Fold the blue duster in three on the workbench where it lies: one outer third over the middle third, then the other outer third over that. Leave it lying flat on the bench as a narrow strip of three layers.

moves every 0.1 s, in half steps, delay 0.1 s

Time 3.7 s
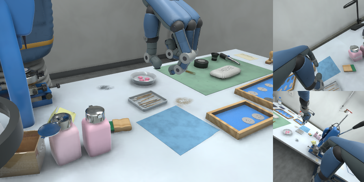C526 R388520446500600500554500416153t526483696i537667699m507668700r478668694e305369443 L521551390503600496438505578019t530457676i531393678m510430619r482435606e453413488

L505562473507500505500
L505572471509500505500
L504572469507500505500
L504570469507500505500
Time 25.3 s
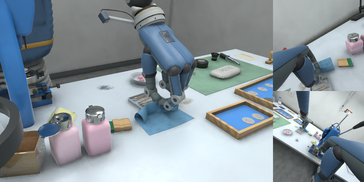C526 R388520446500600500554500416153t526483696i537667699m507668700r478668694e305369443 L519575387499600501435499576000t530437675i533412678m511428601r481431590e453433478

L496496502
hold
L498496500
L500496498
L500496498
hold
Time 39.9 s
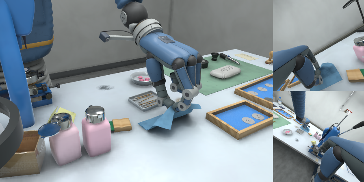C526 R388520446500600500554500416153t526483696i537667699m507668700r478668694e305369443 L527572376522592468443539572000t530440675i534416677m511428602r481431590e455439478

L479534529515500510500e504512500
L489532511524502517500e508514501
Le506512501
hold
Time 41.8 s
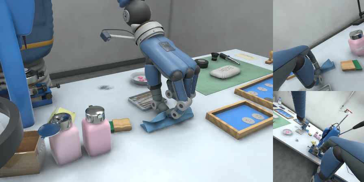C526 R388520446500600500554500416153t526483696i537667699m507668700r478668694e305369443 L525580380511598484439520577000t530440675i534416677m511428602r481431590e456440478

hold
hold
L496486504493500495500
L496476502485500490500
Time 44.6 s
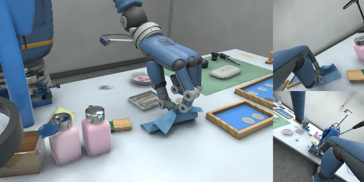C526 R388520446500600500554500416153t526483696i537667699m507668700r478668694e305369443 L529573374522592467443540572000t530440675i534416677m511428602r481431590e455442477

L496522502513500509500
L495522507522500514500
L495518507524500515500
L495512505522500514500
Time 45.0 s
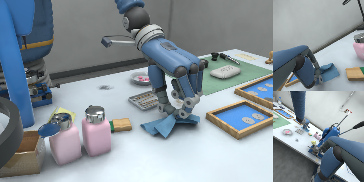C526 R388520446500600500554500416153t526483696i537667699m507668700r478668694e305369443 L529578374518595473441532574000t530440675i534416677m511428602r481431590e456444477

L496506504513500509500
L496500502
hold
hold
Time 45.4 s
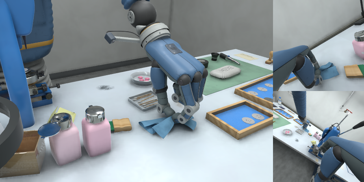C526 R388520446500600500554500416153t526483696i537667699m507668700r478668694e305369443 L528580375511598484439520577000t530440675i534416677m511428602r481431590e457445477

hold
hold
L500488498496498496500
L503478492491496493500
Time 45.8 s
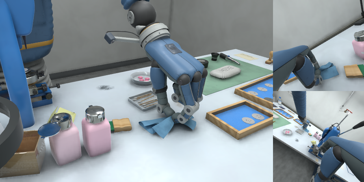C526 R388520446500600500554500416153t526483696i537667699m507668700r478668694e305369443 L528580375511598483439520577000t530440675i534416677m511428602r481431590e457445477

L512472479493494495500
L520474465496492496500
L529482452500492498500
L532490446500492498500
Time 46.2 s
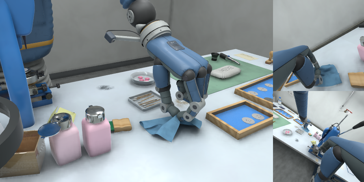C526 R388520446500600500554500416153t526483696i537667699m507668700r478668694e305369443 L531576370514597480437525574000t530440675i534416677m511428602r481431590e454445475

L532494446
L528496450
L522496465
L513498476
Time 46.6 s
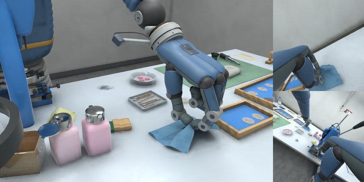C526 R388520446500600500554500416153t526483696i537667699m507668700r478668694e305369443 L538576360514597482435523572000t530440675i534416677m511428602r481431590e453458473

hold
L500496498
hold
hold
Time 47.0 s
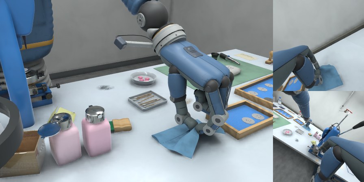C526 R388520446500600500554500416153t526483696i537667699m507668700r478668694e305369443 L539576358515597481435525572000t530440675i534416677m511428602r481431590e453463472

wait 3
L498494504
hold
hold
L495500507498500498500
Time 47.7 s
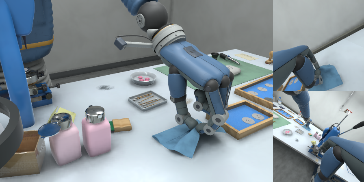C526 R388520446500600500554500416153t526483696i537667699m507668700r478668694e305369443 L539576358516597480435525572000t530440675i534416677m511428602r481431590e453463472

L491506511493500495500
L486508518487500489500
L484504522484500488500
L483500524493500495500
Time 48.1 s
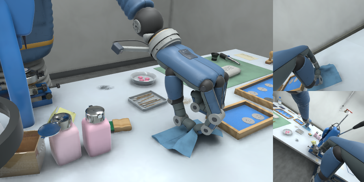C526 R388520446500600500554500416153t526483696i537667699m507668700r478668694e305369443 L538578360520595475436532570000t530440675i534416677m511428602r481431590e452461472

L484504522507500505500
L490508517520500514500
L493508513524500517500
L491504511520500516500
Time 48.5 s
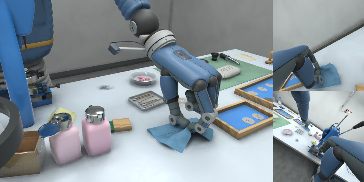C526 R388520446500600500554500416153t526483696i537667699m507668700r478668694e305369443 L536580363517596479436527571000t530440675i534416677m511428602r481431590e451458472

L491498511513500511500
L493496511507500505500
hold
hold
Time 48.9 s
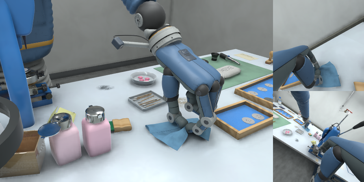C526 R388520446500600500554500416153t526483696i537667699m507668700r478668694e305369443 L535581365511599487434517573000t530440675i534416677m511428602r481431590e454459473

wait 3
L496496500
L494496499
hold
hold
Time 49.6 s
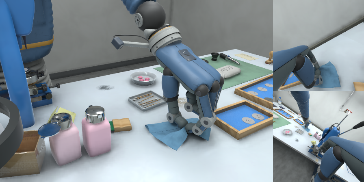C526 R388520446500600500554500416153t526483696i537667699m507668700r478668694e305369443 L535581365510599487434517573000t530440675i534416677m511428602r481431590e454459473

hold
L500488500496500496500
L502478496491500493500
L509472487489500491500
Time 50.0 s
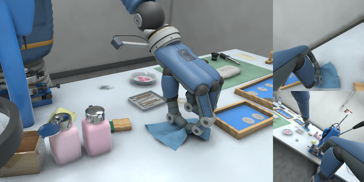C526 R388520446500600500554500416153t526483696i537667699m507668700r478668694e305369443 L535581365512598486434518573000t530440675i534416677m511428602r481431590e453459473

L512470479491500493500
L517478472
L517486472496500496500
L509486487489500491500
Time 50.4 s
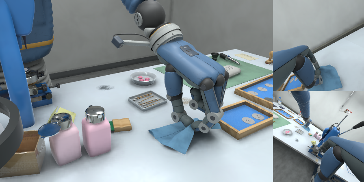C526 R388520446500600500554500416153t526483696i537667699m507668700r478668694e305369443 L538576360515597481435524572000t530440675i534416677m511428602r481431590e453459472

L495484507480500484500
L483478524471500477500
L476480533467498474500
L474490537467498474500
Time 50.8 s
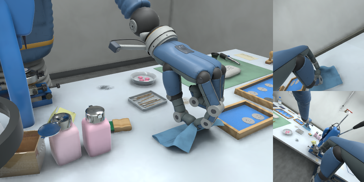C526 R388520446500600500554500416153t526483696i537667699m507668700r478668694e305369443 L538573360524592468439540568000t530440675i534416677m511428602r481431590e450457471

L474500537467500476500
L480506535469500475500
L479508531471500477500
L486506520i502509496
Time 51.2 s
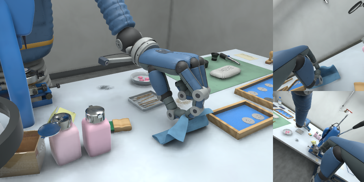C526 R388520446500600500554500416153t526483696i537667699m507668700r478668694e305369443 L534572365539577450447563556000t530440675i534416677m511428602r481431590e443458468

L491502509491500493500
hold
L498498502t501490496
hold
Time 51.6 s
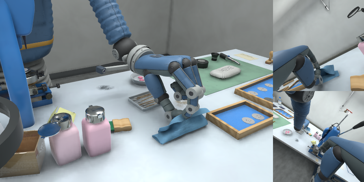C526 R388520446500600500554500416153t526483696i537667699m507668700r478668694e305369443 L533573366542572445450569552000t530440675i534416678m511428602r481431590e442463467

Li501510495
hold
hold
hold
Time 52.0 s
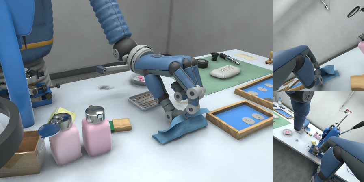C526 R388520446500600500554500416153t526483696i537667699m507668700r478668694e305369443 L534573367542572445450569552000t530440676i534416678m511428602r481431590e442463467

hold
hold
hold
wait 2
L491500511504500502500
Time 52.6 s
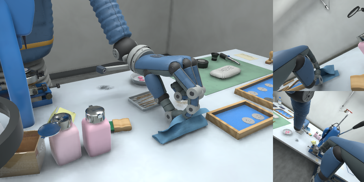C526 R388520446500600500554500416153t526483696i537667699m507668700r478668694e305369443 L534573367542572445450569552000t530440676i534416678m511428602r481431590e442463467

L484504520509500507500
L482508522518500514500
L486510518527500521500
L491512513533500524500
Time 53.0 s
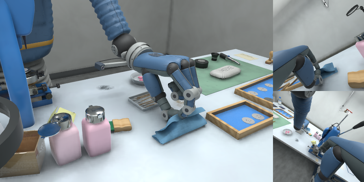C526 R388520446500600500554500416153t526483696i537667699m507668700r478668694e305369443 L531575370538578450447563557000t530440675i534416678m511428602r481431590e442459467

L493510511535500524500
L495504509524500517500
L496496504
hold
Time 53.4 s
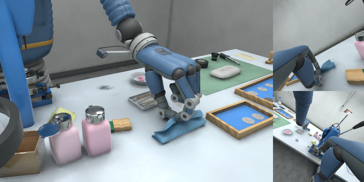C526 R388520446500600500554500416153t526483696i537667699m507668700r478668694e305369443 L530579372527590466439543567000t530440675i534416678m511428602r481431590e443451469

hold
hold
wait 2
L498500504507500505500
L499504506513500511500
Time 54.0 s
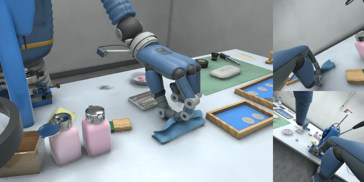C526 R388520446500600500554500416153t526483696i537667699m507668700r478668694e305369443 L530578372526590466439543567000t530440675i534416678m511428602r481431590e444450469

L498502504518500514500
L496500504518500512500
L498496502511500509500
hold
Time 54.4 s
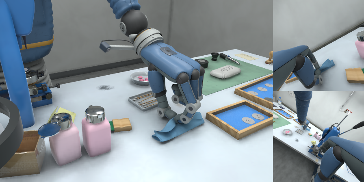C526 R388520446500600500554500416153t526483696i537667699m507668700r478668694e305369443 L530580373519595476436531571000t530440675i534416678m511428602r481431590e447448471

hold
hold
hold
hold
L495498505504500502500t500493497i501506497m500500501r500501501
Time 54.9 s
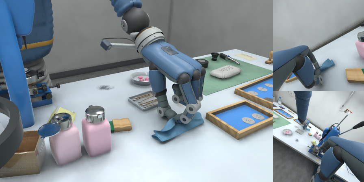C526 R388520446500600500554500416153t526483696i537667699m507668700r478668694e305369443 L530580373518596477436529571000t530440675i534416678m511428602r481431590e448448471

L493498507506500503500t500504499i499493499m500499506r500503507
L491498509509500505500t499515503i498485500m500501514r500503512
L489498511509500507500t500518502i497479501m500502514r500500511
L489498511509500507500t500513501i498483501m500501509r500501508
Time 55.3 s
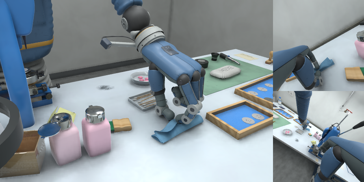C526 R388520446500600500554500416153t526483696i537667699m507668700r478668694e305369443 L529581375516597481435525572006t529449677i532405677m511429612r482434600e448447472

L489498509509500507500r500502505
L491496509509500507500m500500503
L491496509509500507500t500504502i500501500
L493494509507500505500t500500501i501506499m500500498r500499497
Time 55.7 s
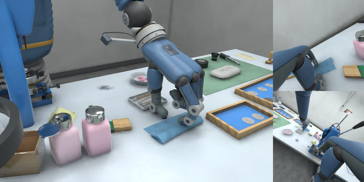C526 R388520446500600500554500416153t526483696i537667699m507668700r478668694e305369443 L527581377511598486434517573022t529459677i531392678m511430619r482436606e450445473

L491496507504500504500t500500499i500499500m499500500r500499500
L491496507504500502500t500499498i500501500
L491496507504500504500t500499499i499497501m500500502r500501502
L491494507504500504500
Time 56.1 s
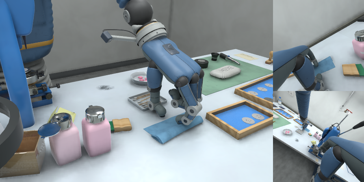C526 R388520446500600500554500416153t526483696i537667699m507668700r478668694e305369443 L526581378509599490434513574021t529459676i531394678m510430619r482435606e450444473

L493494507
L493496507502500502500
L495498507
hold
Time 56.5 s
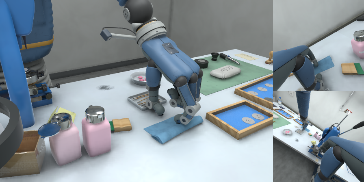C526 R388520446500600500554500416153t526483696i537667699m507668700r478668694e305369443 L525581379507599492433511574021t529459676i531392679m511430620r482436607e451443474

L496496502
hold
Lt500499500
hold
L498494500
L498484496502502502500
L499474492507504505500
L499468490511508509500
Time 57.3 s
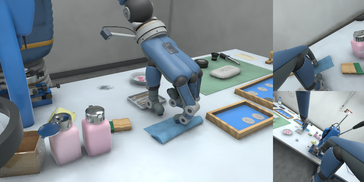C526 R388520446500600500554500416153t526483696i537667699m507668700r478668694e305369443 L524580379506600493434510574021t530458676i531392679m511430620r482436607e451443474

L499474490515508510500
L499482494511506507500
L498490498504504504500
hold
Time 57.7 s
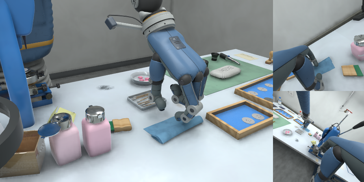C526 R388520446500600500554500416153t526483696i537667699m507668700r478668694e305369443 L525577378501600501437500577020t530458676i531392679m511430620r482436607e456443477

hold
hold
Li502503502m499502497r500500496
Li503506498m499501496
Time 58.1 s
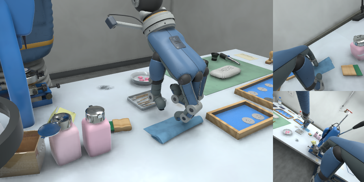C526 R388520446500600500554500416153t526483696i537667699m507668700r478668694e305369443 L524577378500600500437500578020t530458676i531392679m511430620r482436607e457443477

Li503506498m499501496r500500496
Li502506498m499501496r500501497
Li502506497m500501496r500501497
Li502506497m500500496r500501497
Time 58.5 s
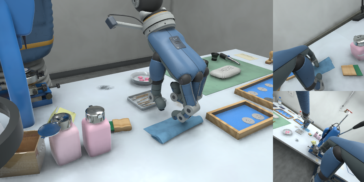C526 R388520446500600500554500416153t526483696i537667699m507668700r478668694e305369443 L524577378500600500437500578015t530458676i534400677m509432614r482436601e457443477

Lt500501500i502506497m500500496r500501497
Li502506497m500501496r500502497
Li501506497m500501497
Li501506497m500501497r500502497
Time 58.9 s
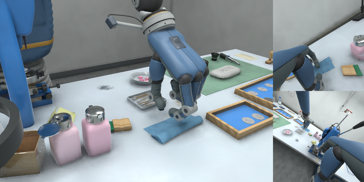C526 R388520446500600500554500416153t526483696i537667699m507668700r478668694e305369443 L524577378500600500437500578012t530458676i537408673m509433609r482438597e457443477

Li501506497m500501497
Li501506496m500502497
Li501505496m500502497
L498498500i500505496
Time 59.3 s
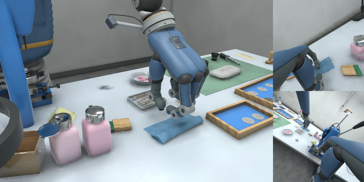C526 R388520446500600500554500416153t526483696i537667699m507668700r478668694e305369443 L524577378500600500437500578007t530458676i538416668m509434605r482440595e457443477

L498508498504502504500i500505496
L498520496509504505500i500505496
L498526498509502505500i500505496
L498524498i499505496
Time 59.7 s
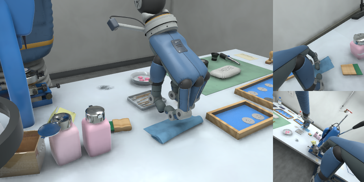C526 R388520446500600500554500416153t526483696i537667699m507668700r478668694e305369443 L525579377498600504438496579003t530458676i539423663m510435603r482440595e458446477

L498516500i499504496
L498508498i498504496
L500502496i500504496
L501498492i500504496
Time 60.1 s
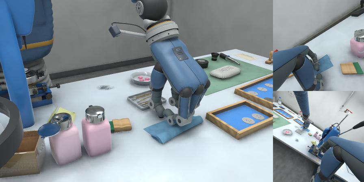C526 R388520446500600500554500416153t526483696i537667699m507668700r478668694e305369443 L525583377497600505438494578001t530458676i537428657m510435603r482440595e459452477

L505498489i500504495
L507496487i499504495
L507496487i499504495
L507494487i499504495
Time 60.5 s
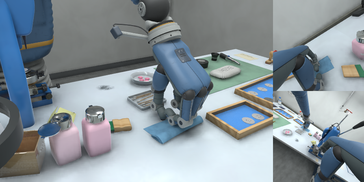C526 R388520446500600500554500416153t526483696i537667699m507668700r478668694e305369443 L526583375497600505438494578000t530458676i537434651m510435603r482440595e459455477

Li500504495
Li500503495
Li500503495
Li499503495
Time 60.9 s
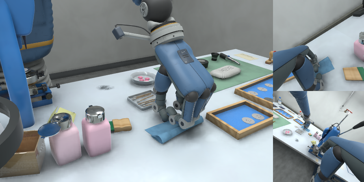C526 R388520446500600500554500416153t526483696i537667699m507668700r478668694e305369443 L527583373497600505438494578000t530458676i536438644m510435603r482440595e460458477

Li499503495
Li500503495
L500496496i500503495
L503496492i500503495
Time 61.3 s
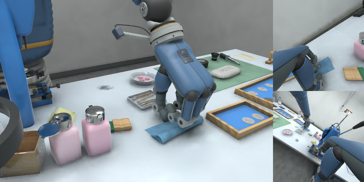C526 R388520446500600500554500416153t526483696i537667699m507668700r478668694e305369443 L527583373498600505438495578000t530458676i536442638m510435603r482440595e459458477

L505496489i500502495
L503494492i500502495
Li499502495
L498494500i499502495
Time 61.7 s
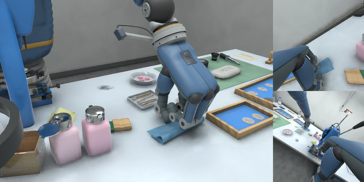C526 R388520446500600500554500416153t526483696i537667699m507668700r478668694e305369443 L529583371497600505438494578000t530459676i536446631m510435603r482440595e460462477

Li500502495
Li500502495
Li500501496
Li500500497
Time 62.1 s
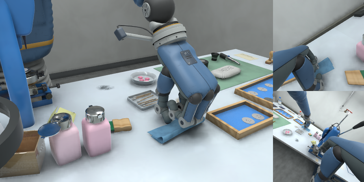C526 R388520446500600500554500416153t526483696i537667699m507668700r478668694e305369443 L529583371497600505438495578000t530459676i535448624m510435603r482440595e460463477

L498494500i500499498
L500494496i500499498
L501492494i500499498
L502492496i500499498
L500492498i500499498
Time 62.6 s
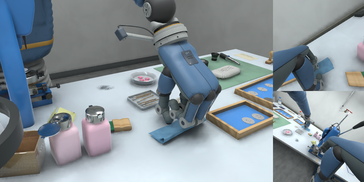C526 R388520446500600500554500416153t526483696i537667699m507668700r478668694e305369443 L529583370497600505438494578000t530458676i535447621m510435603r482440595e460465477

Li500499498
Li500499498
Li500499498
Li500499498
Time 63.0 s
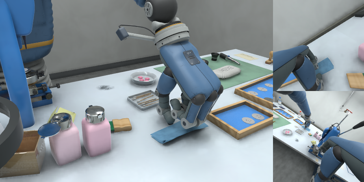C526 R388520446500600500554500416153t526483696i537667699m507668700r478668694e305369443 L530583369497600505438495578000t530458676i535446618m510435603r482440595e460466477

Li500499498
L486494502i500499498
L474494499i500499498
L454494489
L443494478i501499499
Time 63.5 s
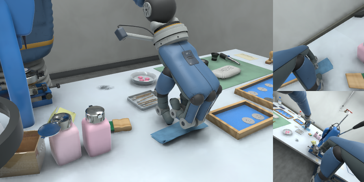C526 R388520446500600500554500416153t526483696i537667699m507668700r478668694e305369443 L528583369497600505438495578000t530458676i535444615m510435603r482440595e459465476

L442496470i501499499
L453498473i500499499
L469500479i500499498
L486498487i500499498
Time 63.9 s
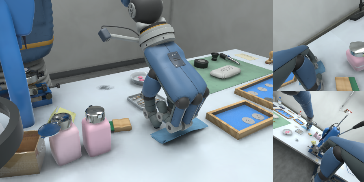C526 R388520446500600500554500416153t526483696i537667699m507668700r478668694e305369443 L519583363498600505438495578000t530458676i536443613m510435603r482440595e454464473

L497494492
L502494496i500499499
Li500498499
Li500498499
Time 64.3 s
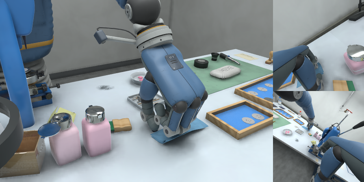C526 R388520446500600500554500416153t526483696i537667699m507668700r478668694e305369443 L519583361498600505438494578000t530458676i536441611m510435603r482440595e453469472

Li500499499
Li500499498
L495494505
Li500499498
